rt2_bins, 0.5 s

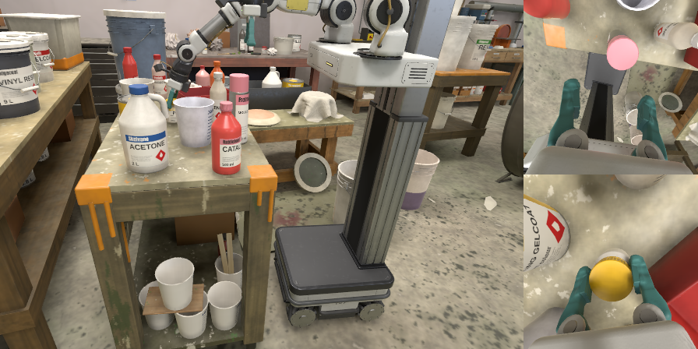R 664 -153 872, 34 -6 -94, -17 -98 0, 45. L 400 48 1113, 0 0 -100, 0 -100 0, 72. Camera 505 1033 1190, -14 -88 -46, -99 14 5

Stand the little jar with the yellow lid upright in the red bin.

0 115 111 203 128 129 88 130 128 128 128 128 128 128 0
